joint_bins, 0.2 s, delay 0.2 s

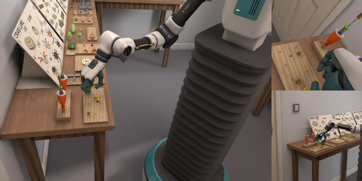R joints 6 24 96 23 -64 5, 483 -364 65, 2 2 -100, 100 -2 2, 12, tips 17 28 106, 17 67 107, 6 44 74, -10 40 66, -22 39 59. Torso joints 449. Base. Camera 949 247 691, -61 -49 -62, -69 72 10

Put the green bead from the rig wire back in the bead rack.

129 132 129 118 126 160 34 128 128 128 128 128 128 128 128 128 128 128 128 128 128 128 128 128 128 128
